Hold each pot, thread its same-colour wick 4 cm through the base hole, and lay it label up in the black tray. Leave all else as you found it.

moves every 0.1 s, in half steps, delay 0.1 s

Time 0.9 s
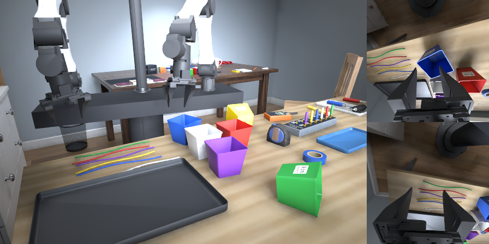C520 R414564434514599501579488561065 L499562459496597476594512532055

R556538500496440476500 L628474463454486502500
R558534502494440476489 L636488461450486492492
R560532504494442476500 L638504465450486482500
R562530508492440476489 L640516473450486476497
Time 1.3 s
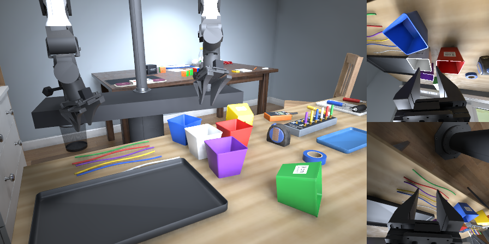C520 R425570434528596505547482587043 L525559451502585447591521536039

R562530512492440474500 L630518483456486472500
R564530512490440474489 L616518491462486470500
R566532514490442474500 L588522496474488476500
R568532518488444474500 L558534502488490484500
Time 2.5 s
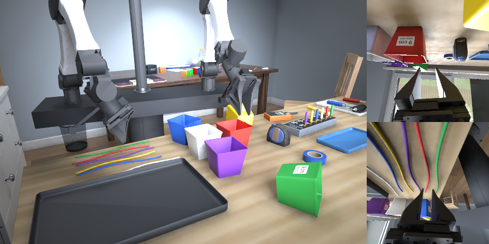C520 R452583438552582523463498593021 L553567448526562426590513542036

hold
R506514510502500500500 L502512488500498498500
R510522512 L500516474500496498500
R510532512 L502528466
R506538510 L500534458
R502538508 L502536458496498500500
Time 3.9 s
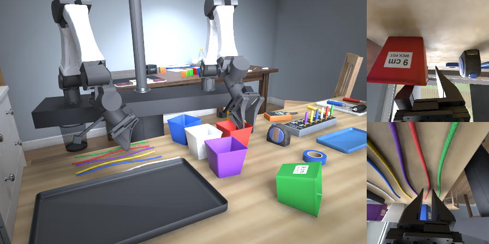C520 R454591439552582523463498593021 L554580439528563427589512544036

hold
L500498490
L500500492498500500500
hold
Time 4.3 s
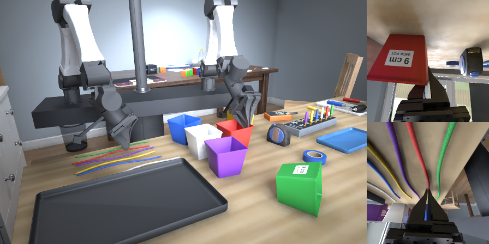C520 R454591439553582523463498593002 L554579438528561426589512544001

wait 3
R484498518504500500500 L516476496498494500500
R470474530508500498500 L530446492496488502500
R458450542506504494500 L526414488500486514500
R454430530500512486500 L514394484502484528500
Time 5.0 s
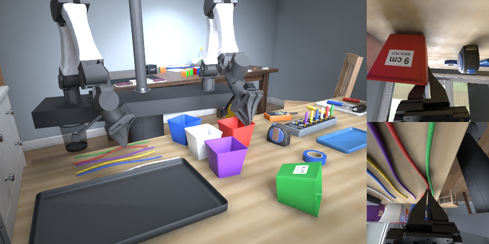C520 R450589443552581526464494593002 L557575438530563428587513548001

R456422508490520476500 L486394484504486538500
R460424490484524470500 L458412490510490544500
R464432484480526470500 L434430500516494546500
R470440480478526474500 L422440508520496548500
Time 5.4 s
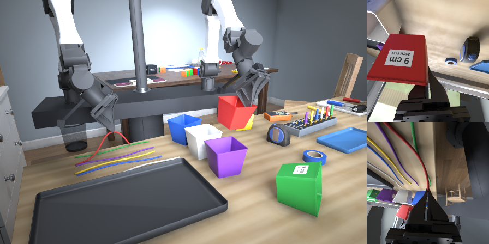C520 R441573443569572509479509597002 L550559437515577437575532557001

R474442474476528476500 L408448509524496548500
R478442464476530478500 L404454505524496548500
R482442452476532480500 L402458499524496546500
R484442444478536484500 L402466495526496546500
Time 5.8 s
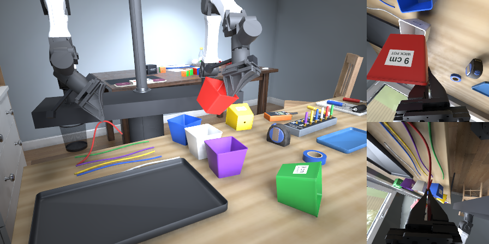C520 R437563437577562487497524597002 L535551439493586449563543565001

R478438444478536484500 L400472493530496546500
R470430446476534482500 L400476487530494548500
R460426454472530480500 L400480481530494546500
R456426460472530480500 L400486477530496546500
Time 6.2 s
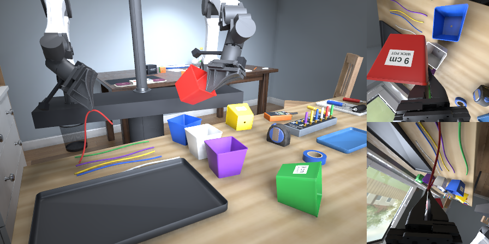C520 R432548425578546457525539588002 L515545437465587467544547576001

R454432470474526482500 L400496471530496544500
R456438478474522484500 L400506469530496546500
R464450490478516488500 L398516469532498544500
R478462498484508490500 L398524473534500544500
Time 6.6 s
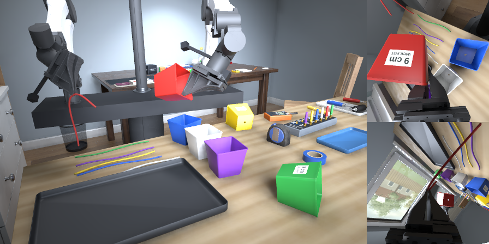C520 R425537420575531441541549577002 L499546432444580479531544585001

R488478502 L400528475536500544500
L406530479538500542500
L410532482540500538500
R500500504 L414532486542500536500
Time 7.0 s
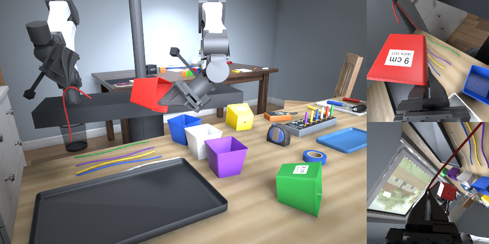C520 R422534420574526438544552574002 L480551427423564495520531593001

L420532490544500534500
L426530494544500532500
L436526496542500528500
L446520498540500522500
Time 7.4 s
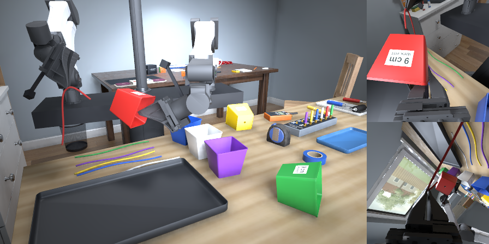C520 R422534420574526438544552574002 L464557424410543511515505599001

L460512498532500514500
L472506500524500510500
L484504502
L490504502508500504500
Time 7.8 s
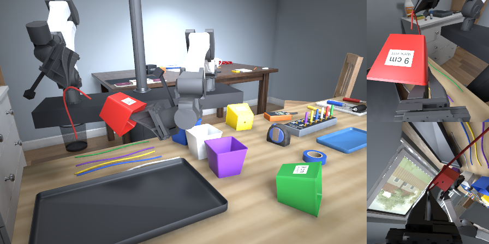C520 R422534420574526438544552574002 L460558423408535516514492599001

hold
hold
hold
hold
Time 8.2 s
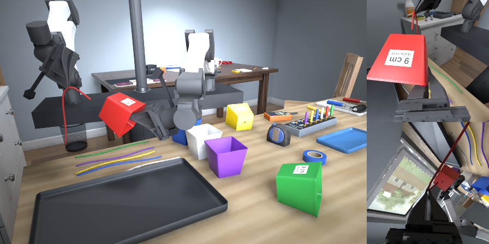C520 R422534420574526438544552574002 L459557423408535516514491599001

hold
hold
hold
hold
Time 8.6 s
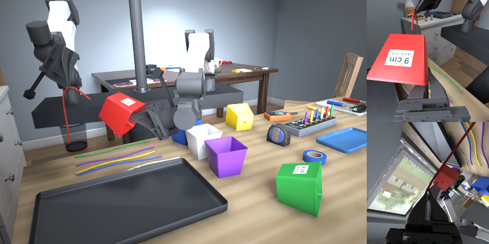C520 R422534420574526438544552574002 L459557423408535516514491599001

hold
hold
hold
hold
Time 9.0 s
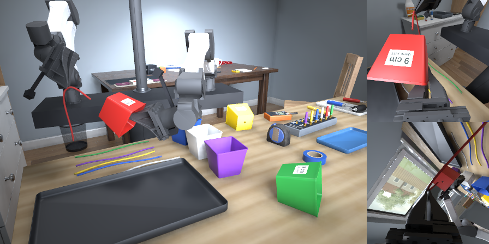C520 R422534420574526438544552574002 L459557423408535516514491599001

hold
hold
hold
R508508502502502498500
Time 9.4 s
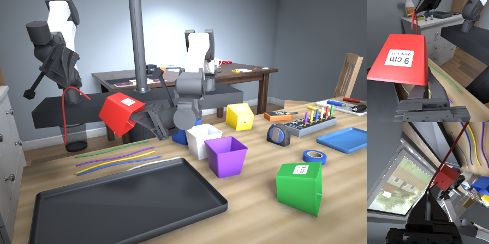C520 R422534420574526438544552574002 L459557423408535516514491599001

R516518502504502500500
R522522498
R528520498
R530520500
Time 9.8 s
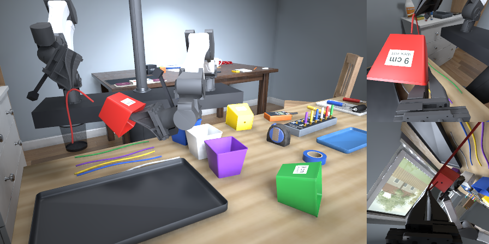C520 R426536419574526438544551574002 L459557423408535516514491599001

R530518502
R524516500
R520512500
R514502494500500498500
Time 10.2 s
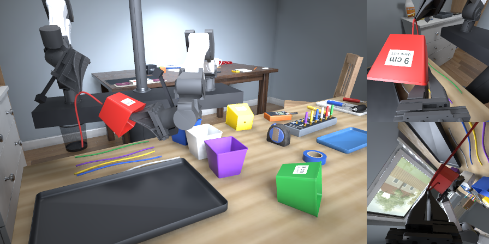C520 R431538419574527438544551574002 L459558423408535516514491599001

R510494490498502498500
R506492490
hold
R504486490496500498500
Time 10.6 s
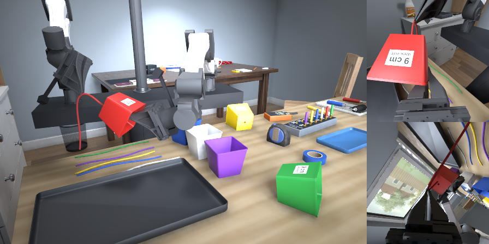C520 R432538419573527438544550574002 L459557423408535516514491599001

hold
hold
hold
hold
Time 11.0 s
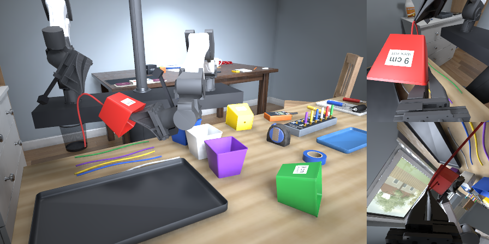C520 R432538419573527438544551574002 L459558423408535516514491599001

hold
hold
hold
hold
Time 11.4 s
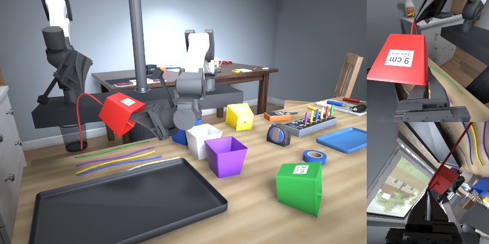C520 R432538419573527438544551574002 L459558423408535516514491599001

hold
hold
hold
hold
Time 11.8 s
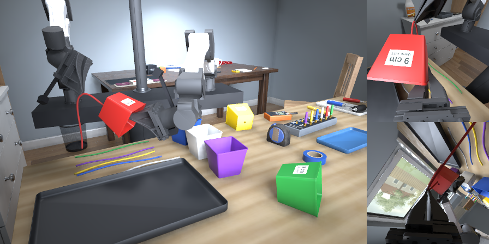C520 R432538419573527438544551574002 L459558423408535516514491599001

hold
hold
hold
hold
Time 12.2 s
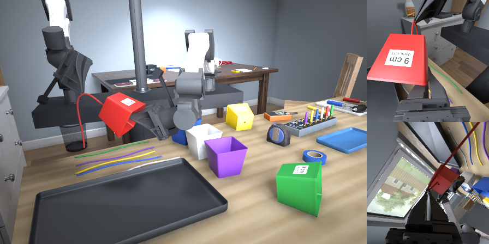C520 R432538419573527438544551574002 L459558423408535516514491599001

hold
hold
hold
hold
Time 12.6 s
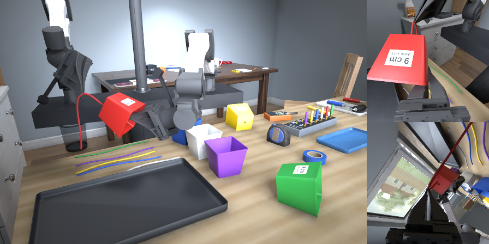C520 R432538419573527438544551574002 L459558423408535516514491599001

hold
hold
hold
hold
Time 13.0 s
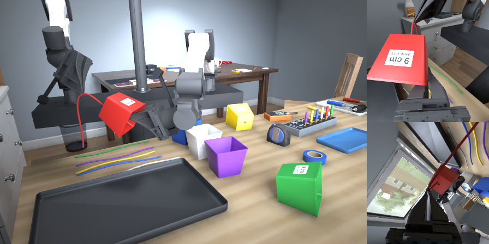C520 R432538419573527438544551574002 L459558423408535516514491599001

hold
hold
R510486498496496498500
R516486502496492496500
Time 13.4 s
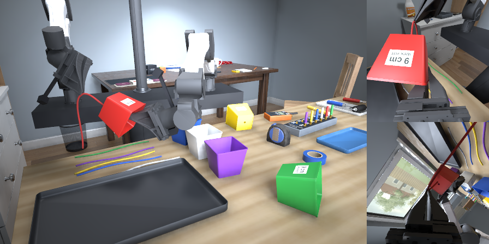C520 R432538419574527438544551574002 L459558423408535516514491599001

R516484504496490496500
R514484502496492496500
R514486498498494498500
R514488494
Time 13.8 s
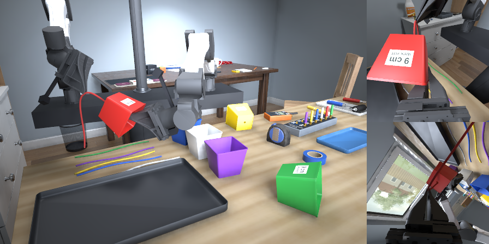C520 R434538420577526441542550576002 L459558423408535516514491599001

R514490492498496498500
R514494492500496500500
R514494492500496500500
R514492492
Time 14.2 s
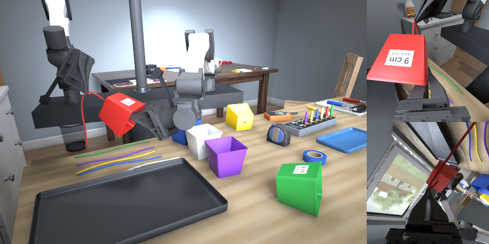C520 R436537419577526442540550577002 L459558423408535516514491599001

R514496492500496500500
R516496492
R518496490500496500500
R518496490500494500500
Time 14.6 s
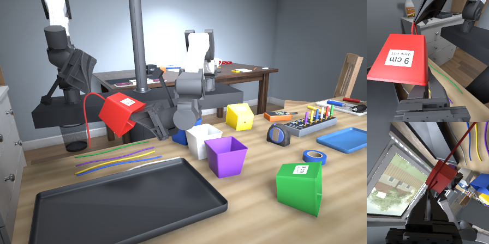C520 R438538419578527444539549578002 L459558423408535516514491599001

R516496488
R516496492500496500500
hold
R508492494
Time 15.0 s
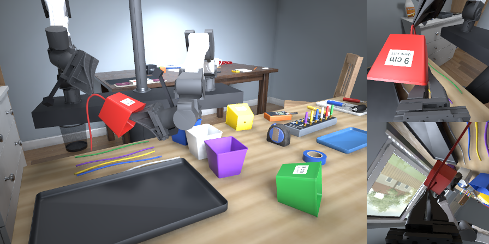C520 R440539418579528446537548579002 L459558423408535516514491599001

hold
hold
hold
hold
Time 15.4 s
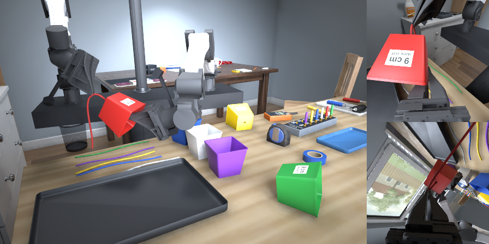C520 R440539418579528446537548579002 L459558423408535516514491599001

hold
hold
hold
hold
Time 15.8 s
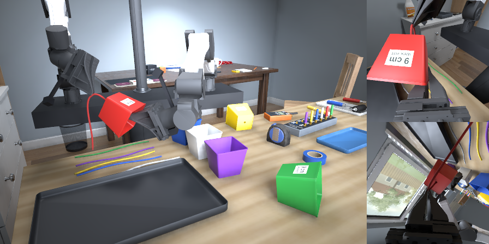C520 R440539418579528446537548579002 L459558423408535516514491599001

hold
hold
hold
hold
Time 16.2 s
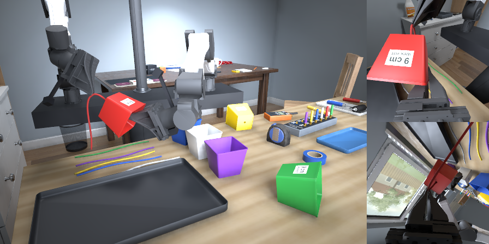C520 R440539418579528446537548579002 L459558423408535516514491599001

hold
hold
hold
hold
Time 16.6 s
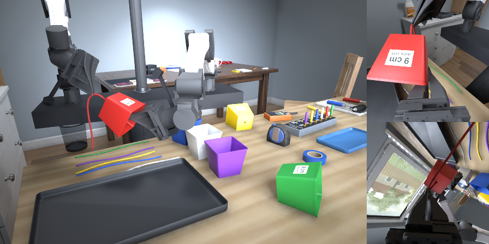C520 R440539418579528446537548579002 L459558423408535516514491599001

hold
hold
hold
hold
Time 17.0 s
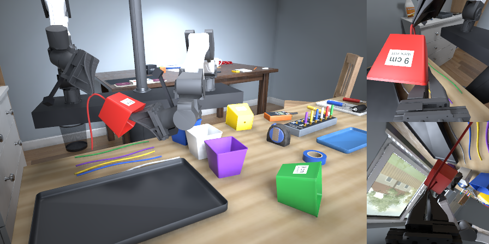C520 R440539418579528446537548579002 L459558423408535516514491599001

hold
hold
hold
hold
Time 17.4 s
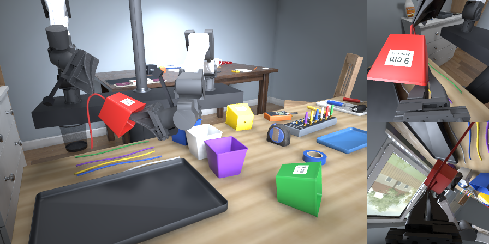C520 R440538418579528446537548579002 L459558423408535516514491599001

hold
hold
hold
hold
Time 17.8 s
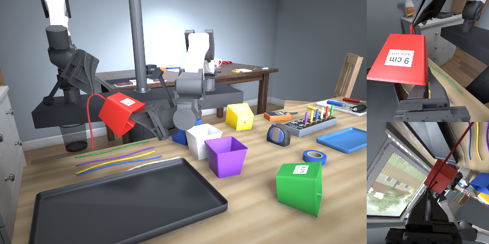C520 R440538418579528446537548579002 L459558423408535516514491599001

hold
R502512498502498492500
R500526500506498484500
R498538504510498478500
R498540506512498476500
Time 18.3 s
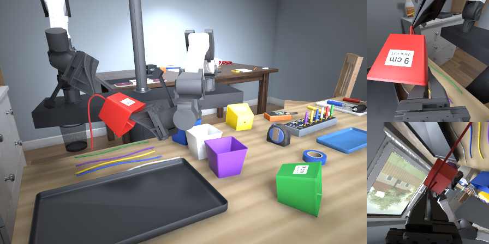C520 R440541417582523447540544580002 L459558423408535516514491599001

R504536504516496474500
R512528502522494476500
R520516498526492488500
R524502494528490502500
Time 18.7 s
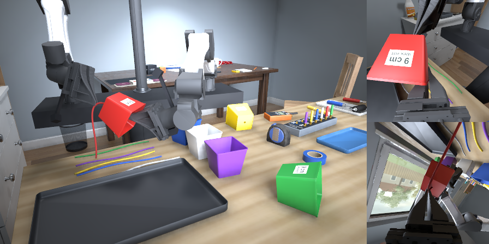C520 R441546417585516451543530585002 L459558423408535516514491599001

R524482486524490512500
R522474492520490516500
R520480496520490518500
R516494494524492520500
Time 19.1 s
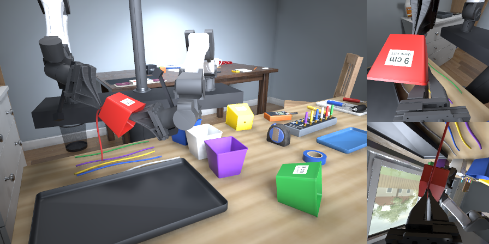C520 R445547416586531460537516592002 L459558423408535516514491599001

R516498494524492522500
R516500496522492520500
R514504498518494516500
R510506500516496514500
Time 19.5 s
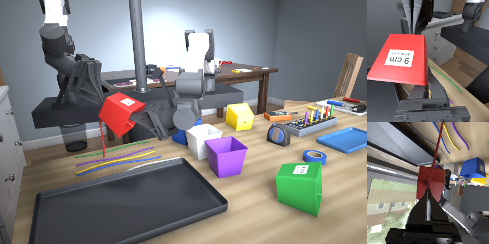C520 R448546416582549472530504595002 L459558423408535516514491599001

hold
R504502498504498504511
hold
R504500498500496502540
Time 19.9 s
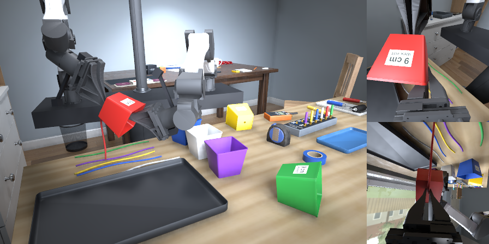C520 R449547416580554475530500596013 L459558423408535516514491599001

R500490500502496508540
R498480502504498516540
R500476500508498524500
R502478500508498530500
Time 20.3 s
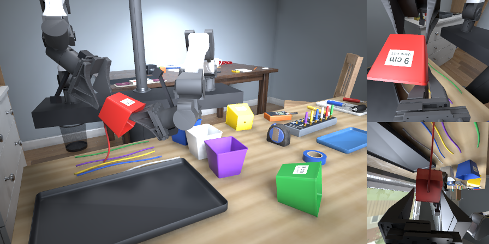C520 R448545416578558477529499596074 L459558423408535516514491599001

R508482498508498530500
R510490498508498526500
R510496498506498522500
R508500498504498518500
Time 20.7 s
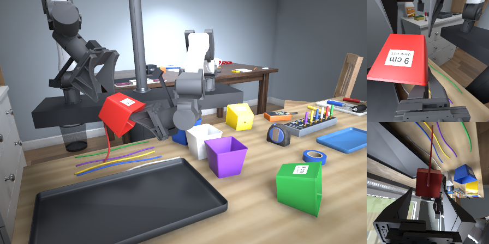C520 R449541416566573481528499596075 L459558423408535516514491599001

hold
hold
hold
hold
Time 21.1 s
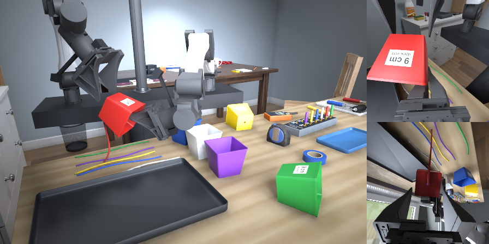C520 R450541416561577483528499596075 L459558423408535516514491599001

hold
R508504494502500504500
R516508492502502504500
R522510488500502502500
R526510486498502500500
R526510484
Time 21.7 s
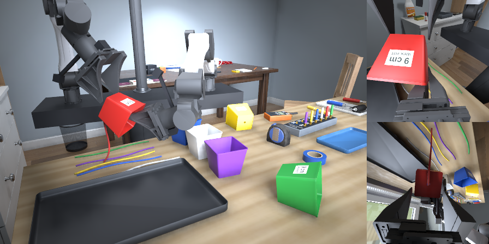C520 R452542416560578483529499596075 L459558423408535516514491599001

R524508486
R516506488
hold
hold
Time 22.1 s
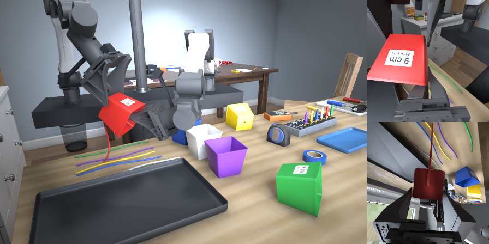C520 R456544415560578483529499596075 L459558423408535516514491599001

R506498490498502500485
hold
hold
hold
